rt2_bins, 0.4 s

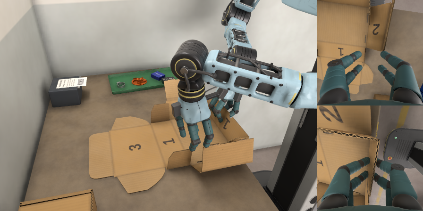R 293 -62 37, 21 2 -98, -97 -11 -21, 0, tips 19 -6 128, 19 7 128, -19 4 127, -19 -10 129. L 467 125 133, -13 -4 -99, -12 99 -3, 41, tips 18 31 133, 19 -27 131, -19 -27 131, -19 27 131. Base. Camera 666 579 554, -19 -81 -55, -97 23 -1

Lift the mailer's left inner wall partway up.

0 128 128 128 128 128 128 255 128 128 128 128 128 128 128 128 128 128 128 128 128 128 128 129 128 128 175 129 125 127 128 128 128 128 128 128 128 128 128 128 128 128
